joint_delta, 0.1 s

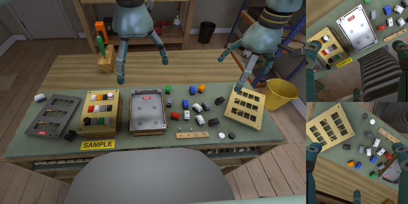R joints 102 57 -82 107 -127 133 93, 450 -317 262, 0 0 -100, 0 100 0, 142, tips 0 -82 147, 71 41 147, -71 41 147. L joints 112 15 -88 94 -108 119 -50, 452 16 314, 0 0 -100, 0 -100 0, 142, tips 0 82 147, 71 -41 147, -71 -41 147. Torso joints 325. Base. Head -4 52. Camera 101 -7 577, 61 -4 -79, -7 -100 0

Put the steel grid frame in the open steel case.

R484487493483500474463484t500512500i490494500m510494500 L489538493532495490491484t500488500i489506500m511506500 B500500500
